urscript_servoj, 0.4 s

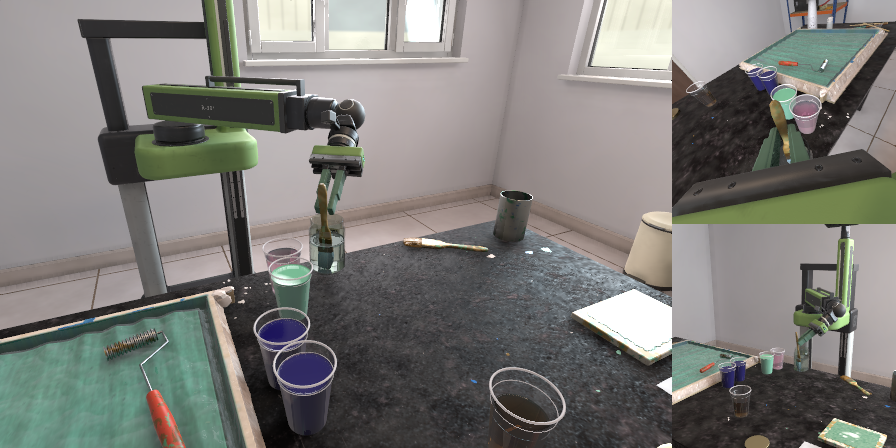R joints -41 30 -54 -82 85, 628 225 147, 63 -52 -58, -65 -76 -2, 15. Torso joints 557. Camera 1306 -60 445, -83 38 -42, 41 91 0
servoj([-0.7077, 0.030, -0.9390, -1.4302, 1.4907])
rq_move(219)
set_torso([0.557])

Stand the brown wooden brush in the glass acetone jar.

rq_move(152)
